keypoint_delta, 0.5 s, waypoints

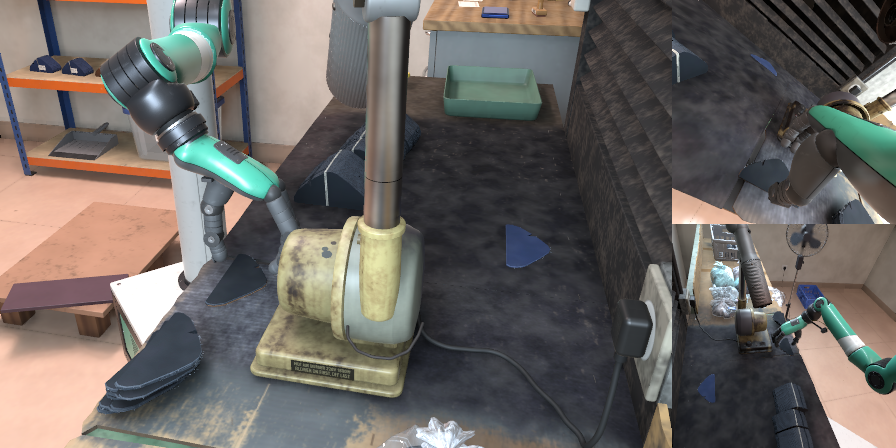R -117 443 731, -1 99 -10, 96 -2 -26, 67, tips 21 14 154, 30 101 155, 6 101 155. Camera 1236, 0 48 88, 100 0 0

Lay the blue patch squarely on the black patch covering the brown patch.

R568490541496500504505499502t500501500i500501500m500501500
